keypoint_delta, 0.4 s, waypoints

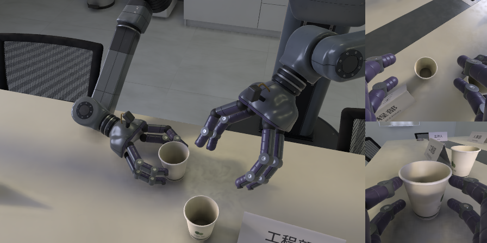R -31 728 584, 85 21 -48, -49 0 -87, 75, tips 22 -47 176, 22 47 176, -22 47 176, -22 -47 176. L 88 555 449, -57 71 -41, -58 0 82, 102, tips 22 61 176, 22 -60 176, -22 -61 176, -22 61 176. Camera 773, 0 70 71, 100 0 0

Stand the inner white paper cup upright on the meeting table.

R471490518515498522485499473t500486500i500515500m500515500r500485500 L500501499498498506501499498t500501500i500500500m500499500r500500500
